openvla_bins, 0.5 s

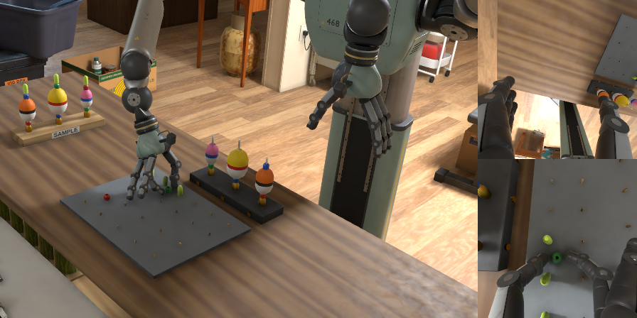R -183 68 1596, 31 94 14, -64 31 -70, 25, tips 0 -22 145, 23 102 129, 0 21 146, -23 102 129. L 208 -49 1200, -8 88 47, -82 -32 47, 126, tips 0 76 145, 23 -74 147, 0 -74 147, -23 -74 147. Base. Camera 844, 8 -88 -46

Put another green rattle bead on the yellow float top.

128 128 128 128 128 128 24 128 133 128 128 128 128 128 122 128 128 128 128 128 128 128 128 128 128 255 128 128 128 128 128 128 128 128 128 128 128 128 128 128 128
